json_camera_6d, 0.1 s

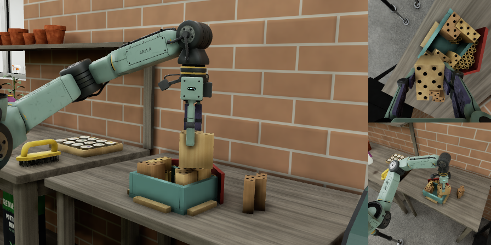R 18 34 976, -3 99 14, 10 -14 99, 55. Base. Camera 360, 3 -99 -14
{"arm": {"position": [0.018, 0.034, 0.976], "rotation": [-0.995, -0.040, 0.091, 0.096, -0.137, 0.986], "gripper": 0.055}, "base": [0.000, 0.000, 0.000]}

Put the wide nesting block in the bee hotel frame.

{"arm": {"position": [-0.010, 0.032, 0.998], "rotation": [-0.932, -0.083, 0.353, 0.361, -0.119, 0.925], "gripper": 0.046}, "base": [0.000, 0.000, 0.000]}
